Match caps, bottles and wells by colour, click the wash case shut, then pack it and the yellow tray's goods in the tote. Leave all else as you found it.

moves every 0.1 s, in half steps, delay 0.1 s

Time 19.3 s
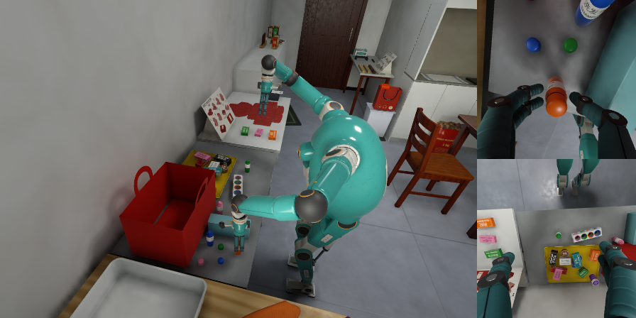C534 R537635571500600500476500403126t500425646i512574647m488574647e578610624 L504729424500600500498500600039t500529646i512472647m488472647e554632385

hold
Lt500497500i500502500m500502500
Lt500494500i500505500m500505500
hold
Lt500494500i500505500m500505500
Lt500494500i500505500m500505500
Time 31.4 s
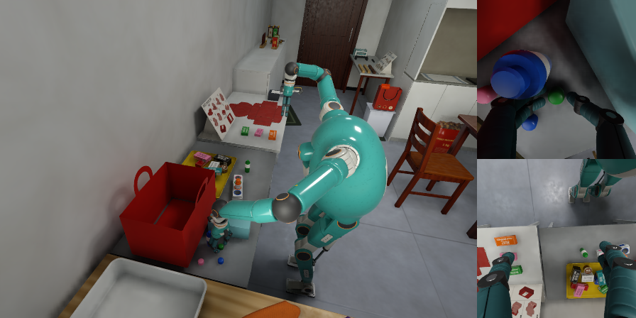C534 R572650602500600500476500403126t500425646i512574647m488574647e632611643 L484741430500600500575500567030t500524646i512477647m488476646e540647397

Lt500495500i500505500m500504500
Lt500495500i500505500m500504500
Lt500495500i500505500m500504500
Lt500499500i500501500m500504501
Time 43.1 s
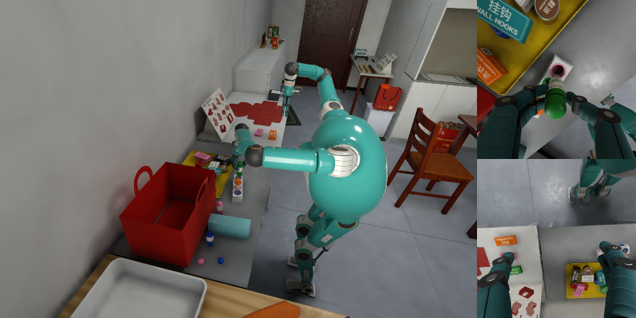C534 R572650602500600500476500403126t500425646i512574647m488574647e632611643 L505711538499600500589501546021t500520645i512481646m488482646e519644465

L494516488
L497506498500500500500
hold
hold
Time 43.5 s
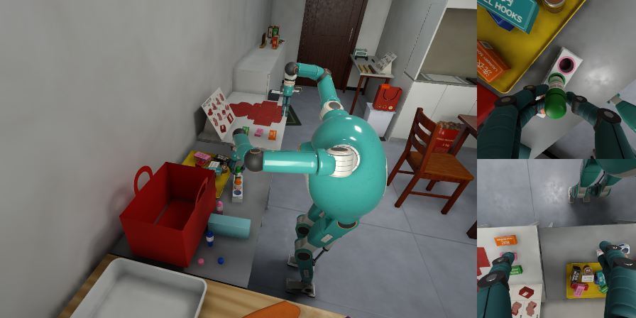C534 R572650602500600500476500403126t500425646i512574647m488574647e632611643 L503715533500600500590500544021t500520645i512481646m488482646e519646461

hold
L502502501
L502506501
L502510501
L502510501
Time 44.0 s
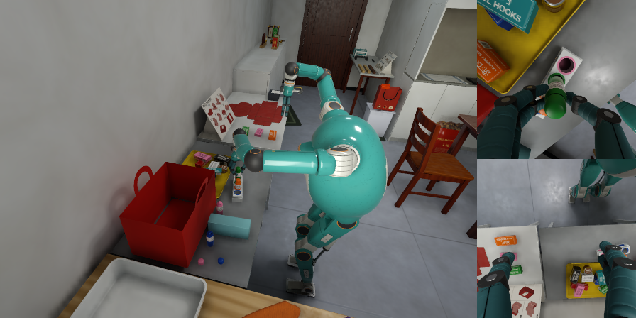C534 R572650602500600500476500403126t500425646i512574647m488574647e632611643 L503716533500600500590500545021t500520645i512481646m488482646e519646462

L503510500
L501510498499500502500
L500512500
L502510501
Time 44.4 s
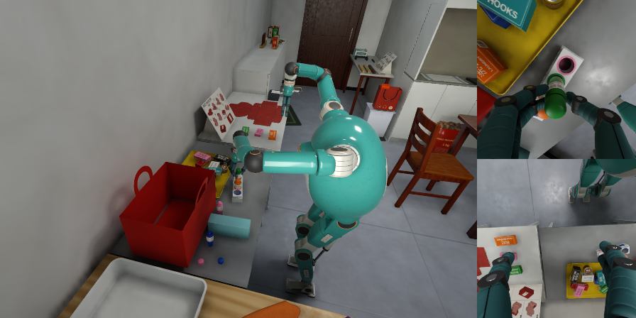C534 R572650602500600500476500403126t500425646i512574647m488574647e632611643 L503718533499600499590501545021t500520645i512481646m488482646e519648462

L500510500
L500510500
L500512500
L500512500
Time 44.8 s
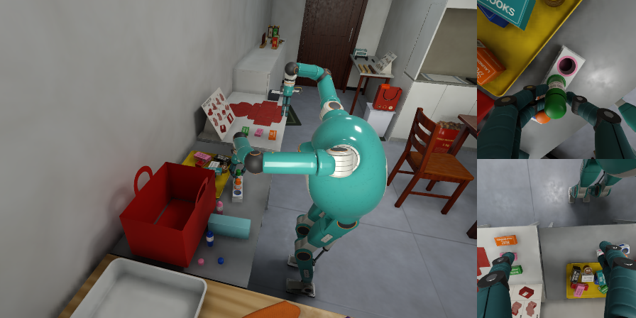C534 R572650602500600500476500403126t500425646i512574647m488574647e632611643 L503721533499600499590501545021t500520645i512481646m488482646e519649462

L500512500
L500510500
L500510500
L500510500
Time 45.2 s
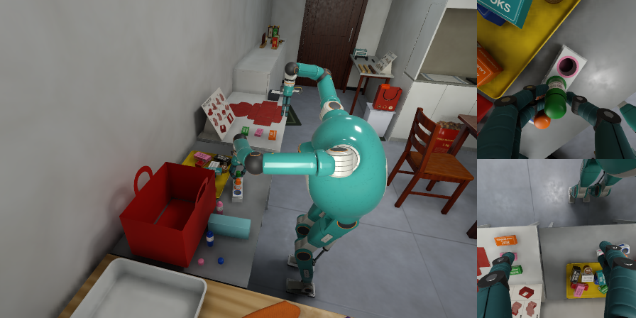C534 R572650602500600500476500403126t500425646i512574647m488574647e632611643 L503723533499600499590501544021t500520645i512481646m488482646e519650463

L500512500
L500510500
L500510500
L500510500
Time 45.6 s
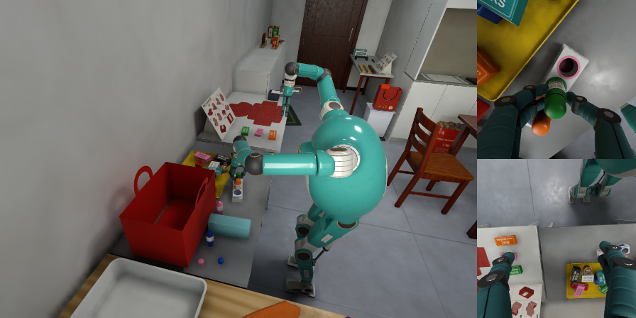C534 R572650602500600500476500403126t500425646i512574647m488574647e632611643 L503726533499600499590501545021t500520645i512481646m488482646e520652463

L500512500
L500512500
L500510500
L501512498
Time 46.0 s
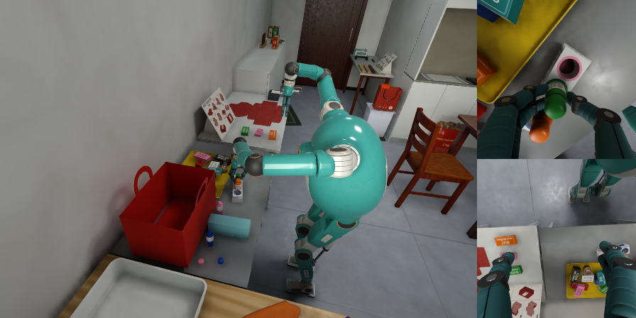C534 R572650602500600500476500403126t500425646i512574647m488574647e632611643 L503728534499600499590501544021t500520645i512481646m488482646e520653463

L501516498
L500500500
hold
hold
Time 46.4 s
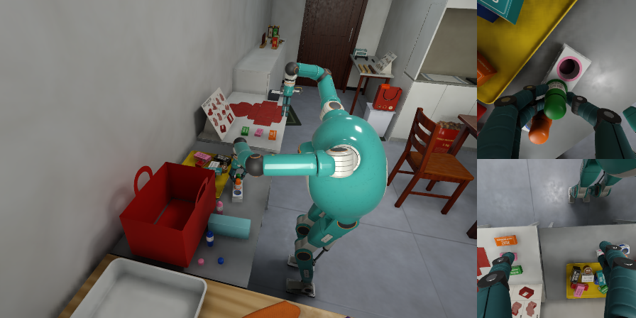C534 R572650602500600500476500403126t500425646i512574647m488574647e632611643 L503728533499600499590501544021t500520645i512481646m488482646e520653463

hold
hold
hold
Lt500490497i500508498m500509497
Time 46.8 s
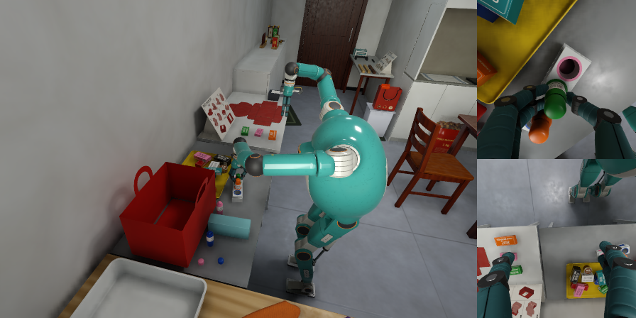C534 R572650602500600500476500403126t500425646i512574647m488574647e632611643 L503728534499600499590501545022t500520645i512481646m488482646e520653463

Lt500497499i500502499m500503499
L501500498t500501500i500499500m500499500
Lt500502500i500498500m500498500
Lt500503500i500497500m500497500
Lt500504500i500496500m500495500
Lt500507500i500493500m500491500
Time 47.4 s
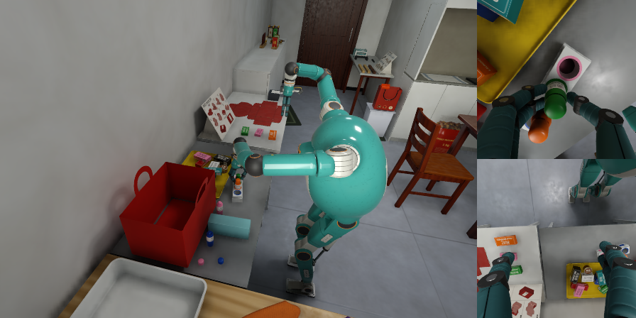C534 R572650602500600500476500403126t500425646i512574647m488574647e632611643 L503728533499600499590501545028t500524645i512478646m488479647e520653463

Lt500505500i500495500m500493500
Lm500496500
hold
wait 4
L500496500
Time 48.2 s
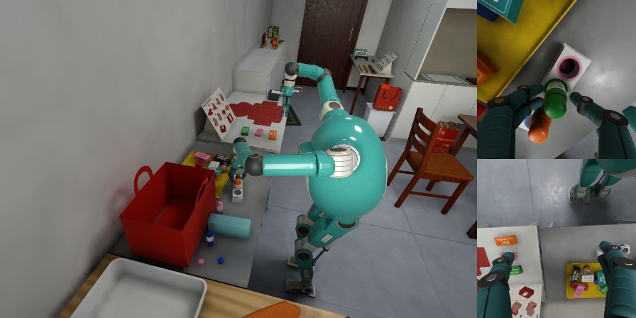C534 R572650602500600500476500403126t500425646i512574647m488574647e632611643 L503728533499600499590501545040t500529645i512472647m488472647e520653463

L500484500
L500468500
L500444500500498500500
L500426497500492500500
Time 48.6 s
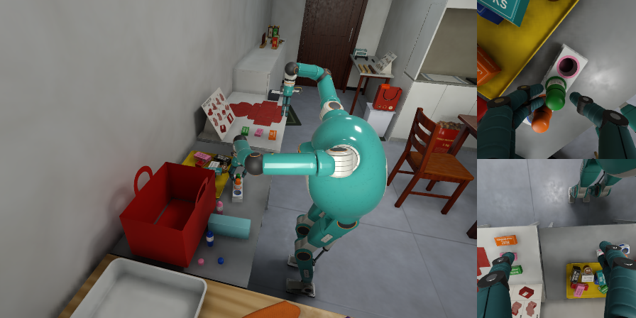C534 R572650602500600500476500403126t500425646i512574647m488574647e632611643 L504723533499600499589501545040t500529645i512472647m488472647e520651463

L499422489500482500500
L496428479500470500500
L495444471501464498500
L494462462501464498500
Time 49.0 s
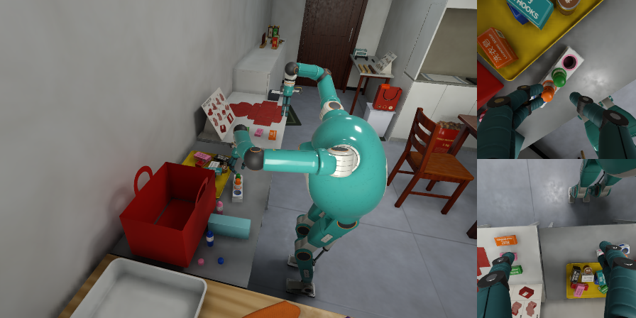C534 R572650602500600500476500403126t500425646i512574647m488574647e632611643 L503707530499600500581501559040t500529645i512472647m488472647e518642459

L492478450500466500500
L490488438500464500500
L488496429500464500500
L487502423498464499500
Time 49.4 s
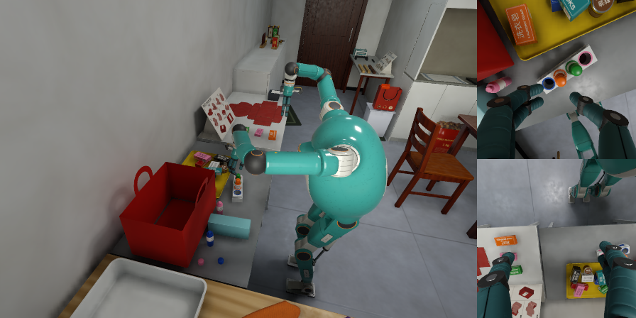C534 R572650602500600500476500403126t500425646i512574647m488574647e632611643 L501702518499600500561501579040t500529645i512472647m488472647e518638447

L487506418498464499500
L488510416501464498500
L487512413501464498500
L486512409500464500500
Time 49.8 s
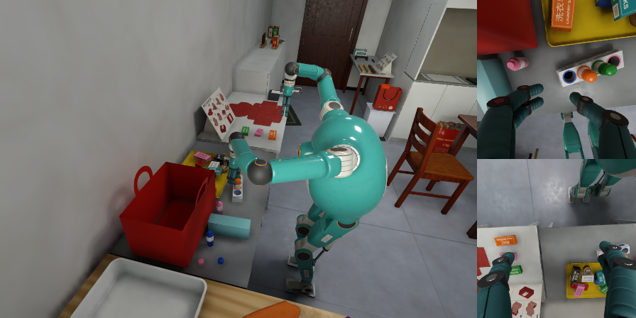C534 R572650602500600500476500403126t500425646i512574647m488574647e632611643 L499704500499600500537500593040t500529645i512472647m488472647e521638431

L484514411500466500500
L484516408498466499500e531490433
L485516406498464499500
L487516405500464500500
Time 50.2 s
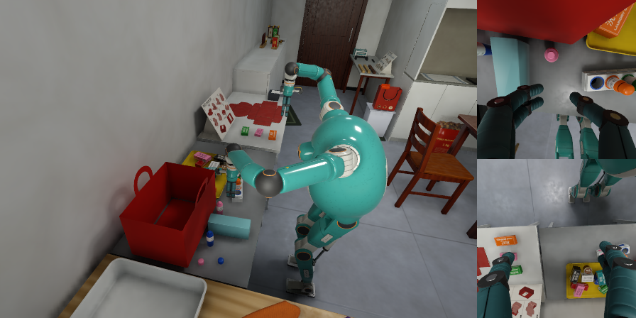C534 R572650602500600500476500403126t500425646i512574647m488574647e632611643 L495707479499600500511500599040t500529645i512472647m488472647e527637415

L485518406500464500500
L484518405500464500500
L484520405500464500500
L487520405500464500500
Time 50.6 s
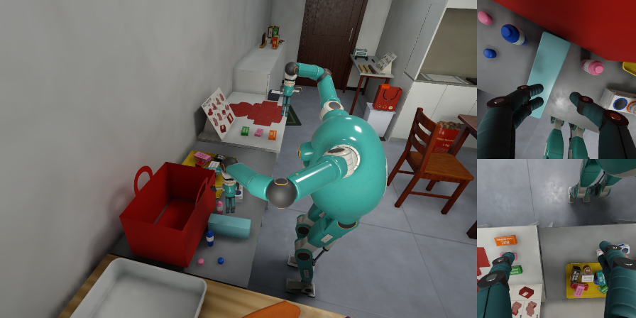C534 R572650602500600500476500403126t500425646i512574647m488574647e632611643 L492711458499600500483500598040t500529645i512472647m488472647e535636402

L487520405500466500500
L485522406500466500500
L486524409498464499500e527492476
L486524409498464499500e523492480
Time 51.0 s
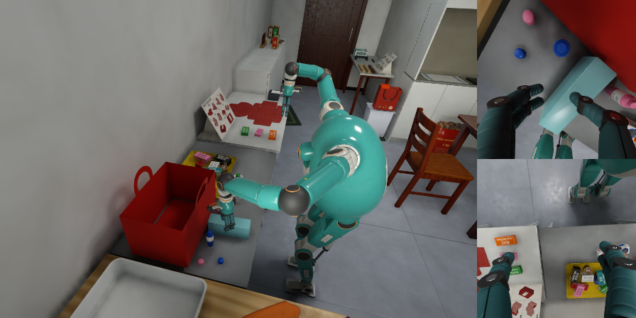C534 R572650602500600500476500403126t500425646i512574647m488574647e632611643 L489716438500600500457499590040t500529645i512472647m488472647e544635393

L486524415499464502500
L488530416499464502500
L489540427500464500500
L491550444500468500500
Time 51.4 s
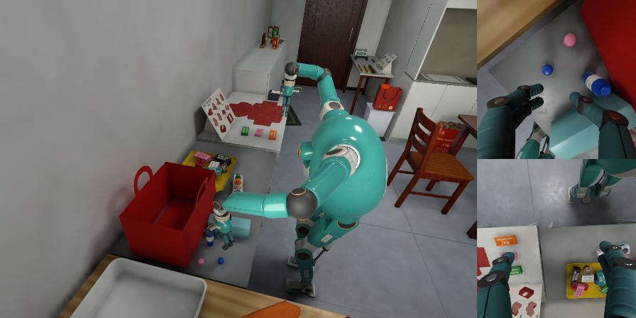C534 R572650602500600500476500403126t500425646i512574647m488574647e632611643 L486721421499600500436500577040t500529645i512472647m488472647e548635389

L495558465500476500500
L498556480500484500500
L499536494500492500500
L500514500
